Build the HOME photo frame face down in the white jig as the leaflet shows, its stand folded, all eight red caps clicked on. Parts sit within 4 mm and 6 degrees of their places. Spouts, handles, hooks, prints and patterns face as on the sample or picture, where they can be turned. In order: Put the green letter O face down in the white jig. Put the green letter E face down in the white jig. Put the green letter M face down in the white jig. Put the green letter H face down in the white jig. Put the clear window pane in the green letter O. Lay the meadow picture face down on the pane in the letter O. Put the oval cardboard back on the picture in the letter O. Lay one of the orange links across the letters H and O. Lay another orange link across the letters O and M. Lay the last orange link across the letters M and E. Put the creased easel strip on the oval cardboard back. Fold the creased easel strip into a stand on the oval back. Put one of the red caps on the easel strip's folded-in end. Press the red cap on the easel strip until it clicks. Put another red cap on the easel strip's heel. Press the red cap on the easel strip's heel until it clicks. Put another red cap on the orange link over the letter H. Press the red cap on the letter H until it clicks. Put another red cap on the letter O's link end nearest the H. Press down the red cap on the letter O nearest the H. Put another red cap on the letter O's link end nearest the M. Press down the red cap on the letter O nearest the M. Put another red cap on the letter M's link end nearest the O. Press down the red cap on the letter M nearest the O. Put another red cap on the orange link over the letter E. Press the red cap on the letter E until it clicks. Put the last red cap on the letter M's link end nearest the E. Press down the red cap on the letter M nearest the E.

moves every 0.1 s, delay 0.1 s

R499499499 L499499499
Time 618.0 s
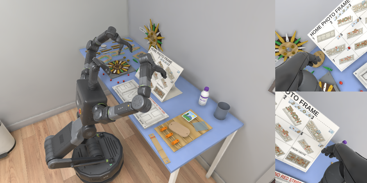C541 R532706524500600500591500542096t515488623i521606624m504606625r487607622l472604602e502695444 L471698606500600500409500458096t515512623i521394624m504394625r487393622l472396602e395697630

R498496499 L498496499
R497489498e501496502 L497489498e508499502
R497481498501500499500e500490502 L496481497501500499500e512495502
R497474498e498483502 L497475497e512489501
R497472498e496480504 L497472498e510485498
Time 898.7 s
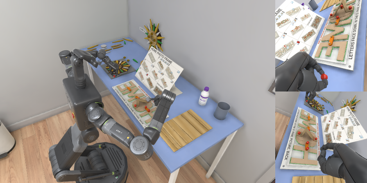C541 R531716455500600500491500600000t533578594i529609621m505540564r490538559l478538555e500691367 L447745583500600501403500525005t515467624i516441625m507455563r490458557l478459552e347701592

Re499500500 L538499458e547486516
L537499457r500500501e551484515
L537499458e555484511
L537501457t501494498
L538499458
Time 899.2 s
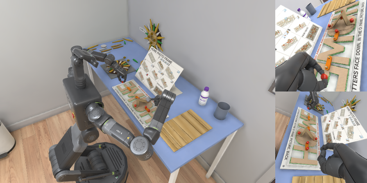C541 R531716455500600500491500600000t533578594i529609621m505540564r490538559l478538555e501692367 L466745562500600501403499525005t515467624i516440625m507455564r490458557l478459552e372694600

L538499457
L537499458
L535500460t501493498i501507498e559491489
L531502464e550492488
L526503470r500500499
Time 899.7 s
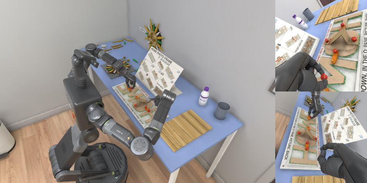C541 R531716455500600500491500600000t533578594i529609621m505540564r490538559l478538555e501692367 L485745541500600501403499525005t515467624i516441625m507455564r490458557l478459552e403689599

L520506477t501492498i501508498m500500499
L512512486r500499499
L505512494t501491498l500500499
L500507499i501509497
Lr500500499
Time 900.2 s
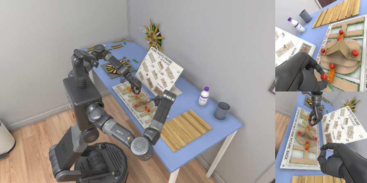C541 R531716455500600500491500600000t533578594i529609621m505540564r490538559l478538555e501692367 L495750530500600501403500525004t515467624i516441626m507455563r490457557l478459551e418690594

Lt501491497i502510497
Lt501490497
hold
Lt501489497
L498499501i501511496
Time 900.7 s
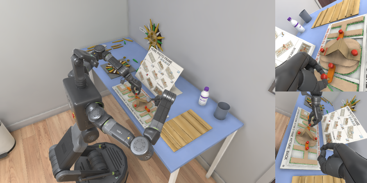C541 R531716455500600500491500600000t533578594i529609621m505540564r490538559l478538555e501692367 L495750530500600501403500525004t515467624i516441626m507455563r490457556l478459551e418691594

L497499502
hold
Lt502488496i502511496
hold
Lt502487496i502512496
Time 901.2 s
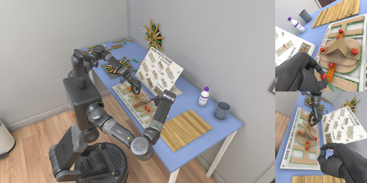C541 R531716455500600500491500600000t533578594i529609621m505540564r490538559l478538555e501692367 L494750530500600501403500525004t515467624i516441625m507455563r490457556l478459551e417691594

L499499500
L499503500
L500507500i502513496
L500510500t501487495i502514495
L500509500499499500500t501486496
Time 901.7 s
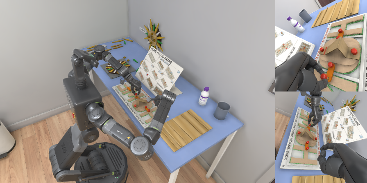C541 R531716455500600500491500600000t533578594i529609621m505540564r490538559l478538555e501692367 L494752530500600501403500525004t516467624i516441625m507455563r490457556l478459551e418692594

L499508500
L499507500
L499504500
hold
L498501501t502485495
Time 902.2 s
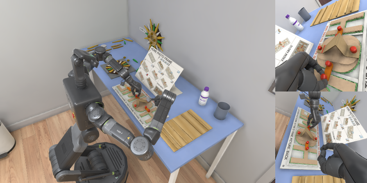C541 R531716455500600500491500600000t533578594i529609621m505540564r490538559l478538555e501692367 L495755530500600500403500524004t515467624i516442625m507455563r490457556l478459551e418694594

hold
hold
Lt501491497i501508497
Lt500499500i500501500
Lt500501500i500499500
Lt500501500i500498500
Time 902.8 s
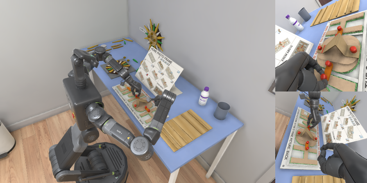C541 R531716455500600500491500600000t533578594i529609621m505540564r490538559l478538555e501692367 L495756530500600500403500524004t515468624i516441625m507455563r490457556l478459551e418694594

Lt500501500i500498500
Lt500502500i499497500
Lt500504500i499496500
Li499495500
Lt500501500i499495501
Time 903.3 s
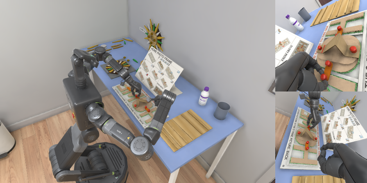C541 R531716455500600500491500600000t533578594i529609621m505540564r490538559l478538555e501692367 L495756530500600500403500524009t515471624i516439625m507455563r490457556l478459551e418694594

Li499495501
Li500498501m500501503r500501502l501501502
L499498500m500502504r500501504l500501503
L499496500i500501500m500503505r500503505l501502506
L499491500m500500506r500501506
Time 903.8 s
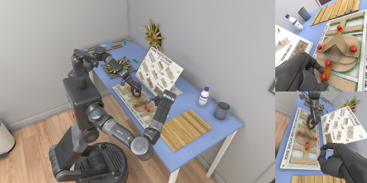C541 R531716455500600500491500600000t533578594i529609621m505540564r490538559l478538555e501692367 L495756530500600500403500524012t515472624i515433626m507456566r490458558l478460552e418694594

L499488500r500500504
L499486501m499499504r500500504l500500502e499488499
L495488502r500500502l500500502e495489501
L487493505m500500502r500500502e488494504
L482498506m500500502r500500501l501500502e485502506
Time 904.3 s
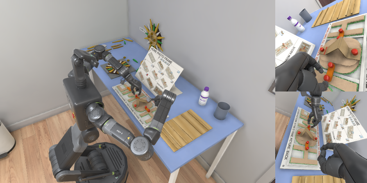C541 R531716455500600500491500600000t533578594i529609621m505540564r490538559l478538555e501692367 L494751530500600500403500524012t515472624i515434626m506457572r490460565l478461558e417690594

L486503505e490505504
L494507502e498505501
L499508501
L499511500
Li500498500
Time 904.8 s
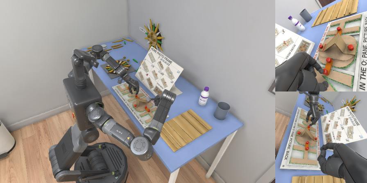C541 R531716455500600500491500600000t533578594i529609621m505540564r490538559l478538555e501692367 L490752532501600500403501524011t515472624i515436625m506457574r490460566l479461560e413691596

hold
Li500497501
Li499496501
Lt500502500i499494502
L497500501i499493502
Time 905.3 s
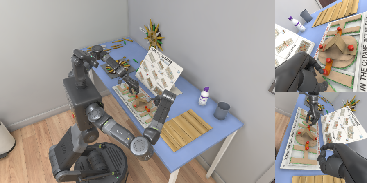C541 R531716455500600500491500600000t533578594i529609621m505540564r490538559l478538555e501692367 L490752532502600499403502524011t515472624i515436624m506457574r490460566l479461560e413692596

L497489502i499492502
L492482510501498502500i500493501
L484479521500494501500i500499500
L474486534500490500500i500503499
L467493542500487500500e447501512
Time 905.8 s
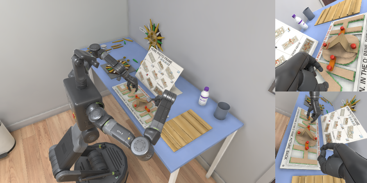C541 R531716455500600500491500600000t533578594i529609621m505540564r490538559l478538555e501692367 L486746537500600500402500519016t515474624i515429626m506457574r490460566l479461560e408689597

L463499546500486500500e443504508
L463500547500485500500i500501500e441507504
L464501547500485500500
L465501546500485501500
L465501546500485501500
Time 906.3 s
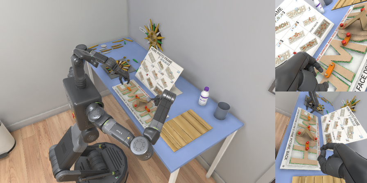C541 R531716455500600500491500600000t533578594i529609621m505540564r490538559l478538555e501692367 L468746560501600499400501494015t515474624i515431625m506457574r490460566l479461560e379692601

L464501546501484501500
L464501546501484500500
L464501547501484500500
L465501547500484500500
L465501546500483501500
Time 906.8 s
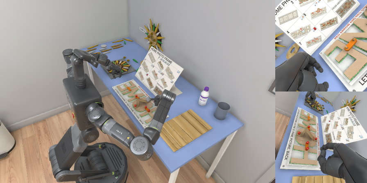C541 R531716455500600500491500600000t533578594i529609621m505540564r490538559l478538555e501692367 L450746584501600500406501467015t515474624i515432626m506457574r490460566l479461560e352699595

L465501546500483501500e467511480
L465501546500483501500e471512480
L466501546500483500500e475513481
L466500546501483500500
L465501546501483500500
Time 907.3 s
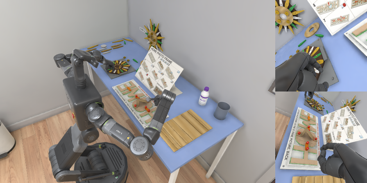C541 R531716455500600500491500600000t533578594i529609621m505540564r490538559l478538555e501692367 L432747607500600499420500440015t515474624i515432626m506457574r490460566l479461560e336705585

L465502546500483501500
L465501547500483501500
L466500546501484500500e493506492
L466501546501484500500
L466501546500483500500
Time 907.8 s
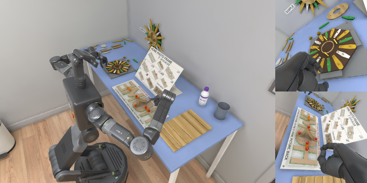C541 R531716455500600500491500600000t533578594i529609621m505540564r490538559l478538555e501692367 L414748630500600500440500420015t515474624i515432626m506457574r490460566l479461560e329708579

L466501546500483501500
L466501546501484501500
L466501545501485501500e505501504
L466500546501484500500
L466500546501484500500
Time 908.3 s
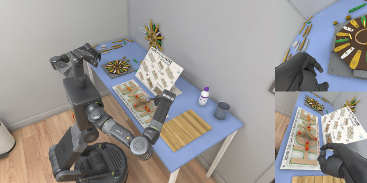C541 R531716455500600500491500600000t533578594i529609621m505540564r490538559l478538555e501692367 L397749654500600499465499406015t515474624i515432626m506457574r490460566l479461560e329707579

L465500547501484500500
L467500545500486500500
L469500542500487501500
L473500537501488501500
L476500532501489501500
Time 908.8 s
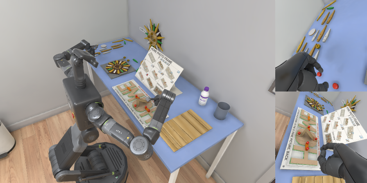C541 R530716455500600500491500600000t533578594i529609621m505540564r490538559l478538555e501692367 L380749676500600499490499401015t515474624i515432626m506457574r490460566l479461560e335705584

L480500526501492500500
L485499521501494500500
L491499513501496501500
hold
hold
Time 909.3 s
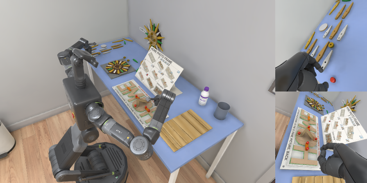C541 R530716455500600500491500600000t533578594i529609621m505540564r490538559l478538555e501692367 L371750687500600500501500400015t515474624i515432626m506457574r490460566l479461560e342702589

hold
hold
hold
L502499499
L503499498
hold
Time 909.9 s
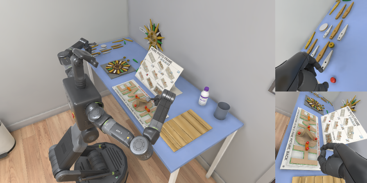C541 R531716455500600500491500600000t533578594i529609621m505540564r490538559l478538555e501692367 L371750687500600500501500400015t515474624i515432626m506457574r490460566l479461560e343702590

hold
hold
L501509499
L501520500
L501526500
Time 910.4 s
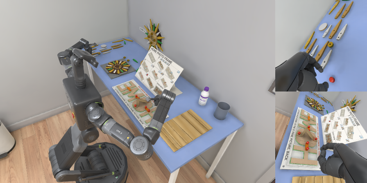C541 R531716455500600500491500600000t533578594i529609621m505540564r490538559l478538555e501692367 L372752687499600500501500400015t515474624i515432626m506457574r490460566l479461560e342702589

L501525500
L501520499
L501514499
L501507499
hold
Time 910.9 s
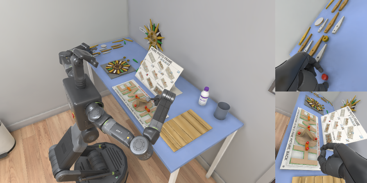C541 R531716455500600500491500600000t533578594i529609621m505540564r490538559l478538555e501692367 L372763687499600500501500400015t515474624i515432626m506457574r490460566l479461560e344702590

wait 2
Lt500495500i500505500
hold
Lt500495500i500506500
Lt500496500i500506500
Lt500496500i500506500
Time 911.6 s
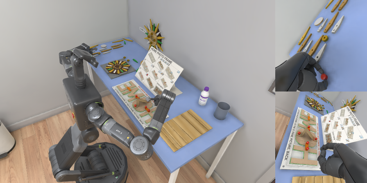C541 R531716455500600500491500600000t533578594i529609621m505540564r490538559l478538555e501692367 L372763687500600500501500400008t515469624i515436626m506457574r490460566l479461560e344702590

Lt500496500i501506500
Lt501496499i501505498l500500499
Lt501490497i502510496m500500498r500500498l500500498
Lt502484494i503515494m500500497r500500497l500500497
Lt502484494m500500497r500500497l501500497
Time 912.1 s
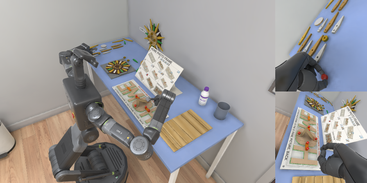C541 R531716455500600500491500600000t533578594i529609621m505540564r490538559l478538555e501692367 L372763687500600500501500400004t515468625i516441625m506457574r490460565l479461559e344702590

Lt502484495i502515495m500500497r500500497
Lt501489497i500511497m500500497r500500497l501499497
L501494500t501494498i500507498m500500497r500500497
L501485500t501493498m500500497r500500497l500500498
L502474499m500500497l500499498
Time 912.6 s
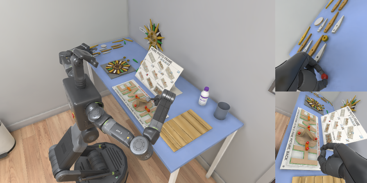C541 R531716455500600500491500600000t533578594i529609621m505540564r490538559l478538555e501692367 L372763687499600500501500400003t515467624i516441626m506457569r490460560l479460554e344702590

L503465497m500500497r500499498
L509463489500501499500
Re501500500 L519466476500502499500e486507491
L529475465500504500500t501491498m500499499r499499499l500499499e484509488
L535486458500505500500t501490497i501509497m500499498e484509488
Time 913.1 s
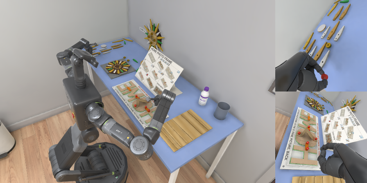C541 R531716455500600500491500600000t533578594i529609621m505540564r490538559l478538555e501692367 L376748683501600500500500400004t515467624i516441626m506456565r490459558l479459552e340703588

L538494454500506500500t502488496i502511496
L539499453499506500500t502487496i502512496r500499499l500500499
L540499452499506500500t502485495i502514495
L540500452499506500500t502484495i503515495r500499499
L540500453499505500500e500501499
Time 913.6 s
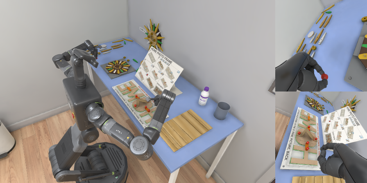C541 R530716455500600500491500600000t533578594i529609621m505540564r490538559l478538555e501692367 L394744661500600501491501400003t515467624i516441625m506455563r490458557l478458551e333706583

L540500453499505500500e503502502
L540500454499506500500
L539500453499506500500
L539500453499506500500
L539500454499506500500
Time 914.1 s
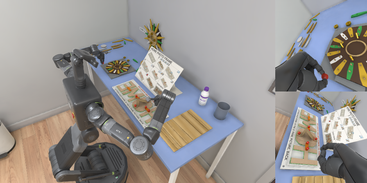C541 R531716455500600500491500600000t533578594i529609621m505540564r490538559l478538555e501692367 L413744637500600501481501402003t515466624i517441626m506455563r490457556l478458551e335705584

L540500453499506500500
L539500454500506500500
L539499454500506500500
L538499454499505500500
L538499454499505500500
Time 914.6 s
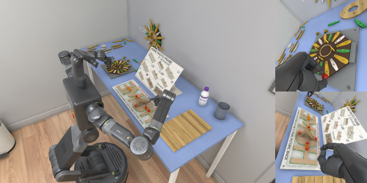C541 R531716455500600500491500600000t533578594i529609621m505540564r490538559l478538555e501692367 L432744614500600501471501404003t515466624i517441626m506455563r490457556l478458551e346701591

L539500454499506500500e546486518
Re498497499 L539500454500506500500e551484516
Re501503500 L538499454500506500500e556484513
L538500453500505500500e560486509
L538498454499505500500e562486504
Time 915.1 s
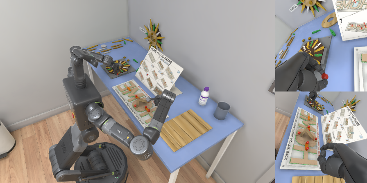C541 R531716455500600500491500600000t533578594i529609621m505540564r490538559l478538555e500692367 L452745590500600501462501407003t515466624i517441626m506455563r490457556l478458551e370694600

L537499455499506500500t503485495m500499499e562488500
L536500457500506500500e560490495
L532501460500505500500e557493491
L528502465500504500500e548494490
L521507474499503500500t503486496i501514495
